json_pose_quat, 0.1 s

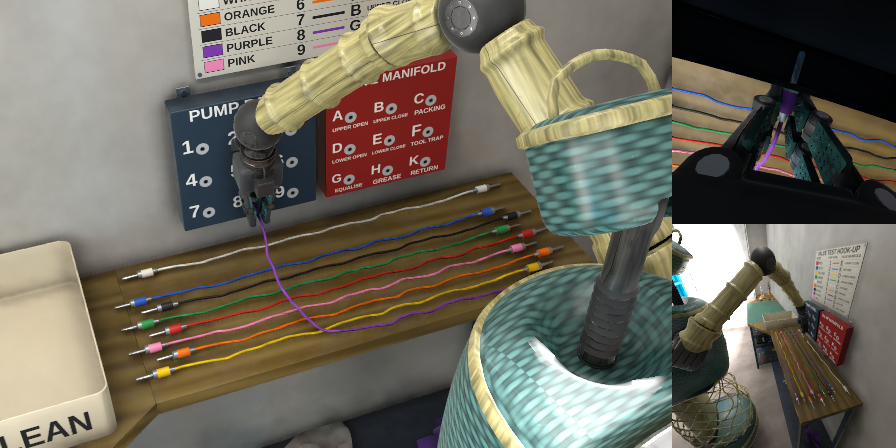R 840 36 931, 21 -4 -98, -16 -99 0, 14. Base. Camera -370 601 2007, 65 -40 -64, -52 -86 1
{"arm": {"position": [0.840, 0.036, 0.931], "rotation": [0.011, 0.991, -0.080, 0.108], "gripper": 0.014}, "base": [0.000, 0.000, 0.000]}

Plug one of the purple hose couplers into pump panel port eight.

{"arm": {"position": [0.840, 0.037, 0.932], "rotation": [0.011, 0.990, -0.080, 0.114], "gripper": 0.055}}
